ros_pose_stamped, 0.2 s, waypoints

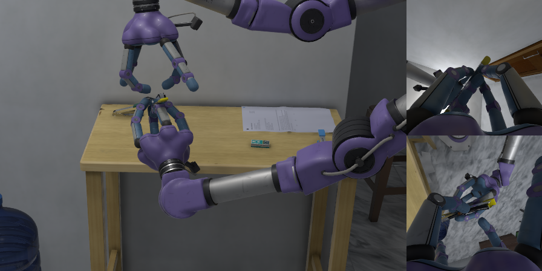R 719 -22 305, -14 20 -97, 74 67 3, 34, tips 0 -27 163, 146 0 158, 0 26 163, -144 0 160. L 733 -65 252, 33 -81 49, 18 -45 -87, 0, tips 0 25 179, 15 0 180, -1 15 155, -17 0 181. Camera 514 1433 853, 6 -91 -41, -100 -8 2
right_pose: {position: {x: 0.7194, y: -0.0220, z: 0.3047}, orientation: {x: -0.401, y: -0.907, z: -0.063, w: 0.107}}
right_gripper: {position: 0.0338}
right_thumb: {thumb_x: 0.0000, thumb_y: -0.0269, thumb_z: 0.1631}
right_index: {index_x: 0.1457, index_y: 0.0000, index_z: 0.1578}
right_middle: {middle_x: 0.0001, middle_y: 0.0265, middle_z: 0.1633}
right_ring: {ring_x: -0.1436, ring_y: 0.0000, ring_z: 0.1598}
left_pose: {position: {x: 0.7327, y: -0.0645, z: 0.2524}, orientation: {x: -0.097, y: 0.498, z: -0.846, w: 0.163}}
left_gripper: {position: 0.0000}
left_thumb: {thumb_x: 0.0000, thumb_y: 0.0246, thumb_z: 0.1795}
left_index: {index_x: 0.0147, index_y: 0.0003, index_z: 0.1802}
left_middle: {middle_x: -0.0006, middle_y: 0.0150, middle_z: 0.1550}
left_ring: {ring_x: -0.0171, ring_y: 0.0005, ring_z: 0.1809}

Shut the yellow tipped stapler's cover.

right_pose: {position: {x: 0.7118, y: -0.0072, z: 0.3105}, orientation: {x: -0.516, y: -0.849, z: -0.049, w: 0.106}}
right_gripper: {position: 0.0343}
right_thumb: {thumb_x: 0.0000, thumb_y: -0.0268, thumb_z: 0.1626}
right_index: {index_x: 0.1454, index_y: 0.0000, index_z: 0.1586}
right_middle: {middle_x: 0.0001, middle_y: 0.0266, middle_z: 0.1632}
right_ring: {ring_x: -0.1463, ring_y: 0.0000, ring_z: 0.1572}
left_pose: {position: {x: 0.7327, y: -0.0645, z: 0.2525}, orientation: {x: -0.095, y: 0.495, z: -0.848, w: 0.164}}
left_gripper: {position: 0.0001}
left_thumb: {thumb_x: 0.0000, thumb_y: 0.0246, thumb_z: 0.1785}
left_index: {index_x: 0.0094, index_y: -0.0001, index_z: 0.1777}
left_middle: {middle_x: -0.0023, middle_y: 0.0150, middle_z: 0.1550}
left_ring: {ring_x: -0.0120, ring_y: 0.0004, ring_z: 0.1785}
